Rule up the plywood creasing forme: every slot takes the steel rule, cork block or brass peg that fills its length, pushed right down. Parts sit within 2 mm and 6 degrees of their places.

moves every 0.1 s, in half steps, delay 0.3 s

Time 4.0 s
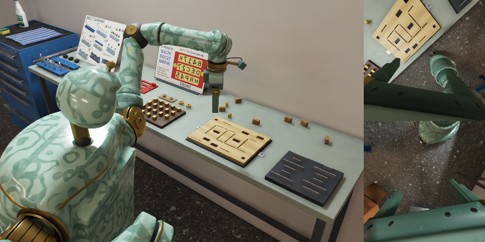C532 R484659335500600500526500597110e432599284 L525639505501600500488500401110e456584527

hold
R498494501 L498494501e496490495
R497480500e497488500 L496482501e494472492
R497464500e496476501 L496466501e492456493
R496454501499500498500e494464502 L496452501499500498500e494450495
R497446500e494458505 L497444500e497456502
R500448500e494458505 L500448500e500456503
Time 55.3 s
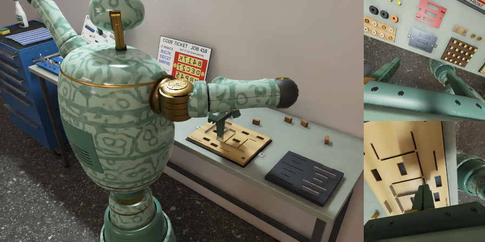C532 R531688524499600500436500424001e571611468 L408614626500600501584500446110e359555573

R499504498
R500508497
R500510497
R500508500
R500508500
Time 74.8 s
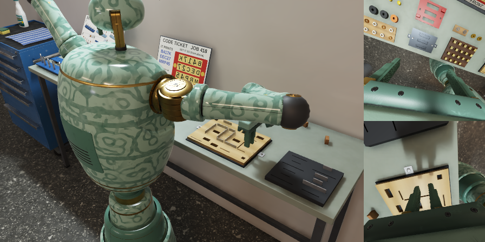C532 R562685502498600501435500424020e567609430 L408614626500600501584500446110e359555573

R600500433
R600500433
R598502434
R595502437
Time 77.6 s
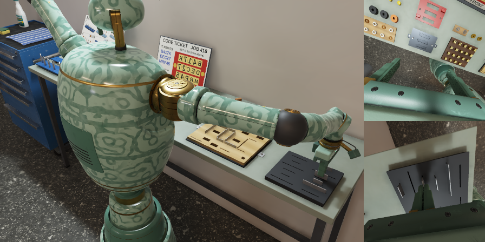C532 R614690468500600502435501424001e563611422 L408614626500600501584500446110e359554573

R398480554
R388488558
R387494560
R387498560
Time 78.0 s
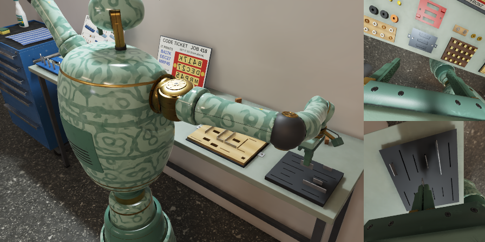C532 R597683477500600501435501424001e560610416 L408614626500600501584500446110e359554573

R386500558
R384500559e525490546
R382500560e529488561
R385502561e533486578
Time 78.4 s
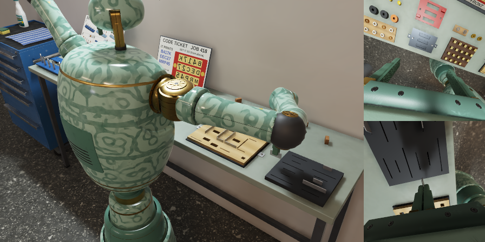C532 R575682488500600501435501424001e561610417 L408614626500600501584500446110e359554573

R388506558
R396510552
R419516540
R444520526
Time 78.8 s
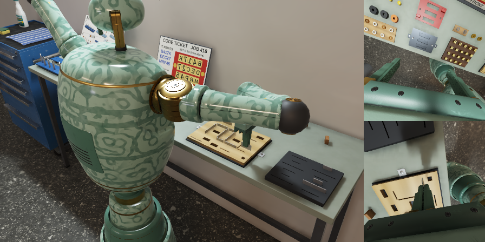C532 R550683501500600500435500424001e567608430 L408614626500600501584500446110e359555573

R470522513
R489522506
R497514500
hold
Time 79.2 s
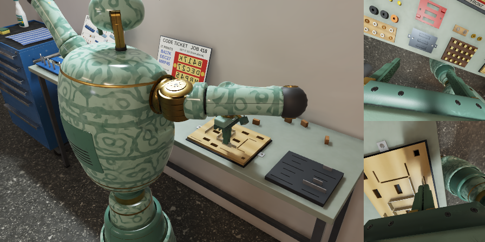C532 R534687509499600500435499424001e571609450 L408614626500600501584500446110e359555573

hold
hold
R500502500
R500506500
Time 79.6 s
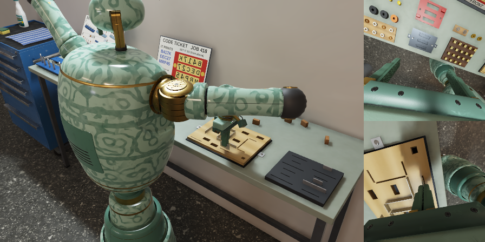C532 R534689509499600500435499424001e571610451 L408614626500600501584500446110e359555573

R500510500
R500510500
R499510498
R499510498
R500510500
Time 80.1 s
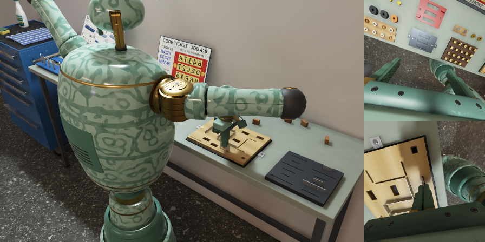C532 R534690509499600500435499424001e571610451 L408614626500600501584500446110e359555573

R500510500
R500510500
R500510500
R499508498
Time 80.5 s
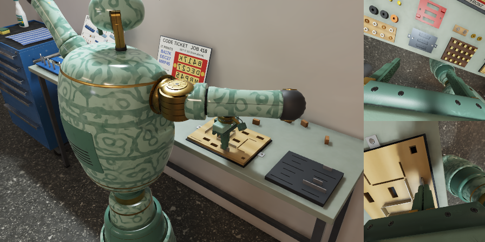C532 R534692509499600500435499424001e571612451 L408614626500600501584500446110e359555573

hold
hold
R500502500500500500512
R500498500
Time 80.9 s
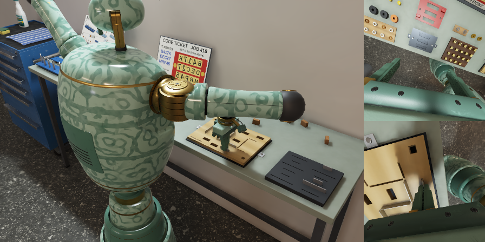C532 R534694509499600500435500424001e571613452 L408614626500600501584500446110e359555573

hold
R499496498
R499496498
R500492500
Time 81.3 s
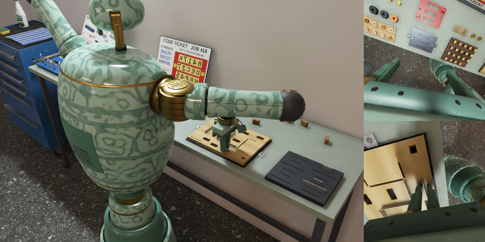C532 R534694509499600500435500424013e571613452 L408614626500600501584500446110e359555573

R502486499
R505480496
R519476485
R538474471500500500507
